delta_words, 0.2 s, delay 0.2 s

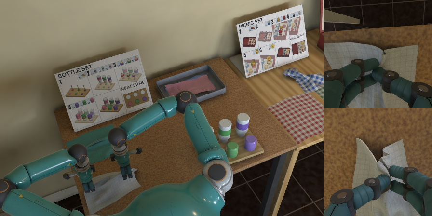R -229 1333 889, 1 100 1, 30 0 -95, 0, tips 0 7 141, 12 22 145, -12 22 145. L -379 1352 830, 0 100 0, -28 0 96, 0, tips 0 1 140, 12 -7 145, -12 -7 145. Base. Camera 1405, -4 73 68, 100 6 0

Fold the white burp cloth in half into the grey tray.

R right 0t500521484i500478492m500478492 L left 2 up 15 near 1 ccw 1t500481488i500519490m500520490 B500500500
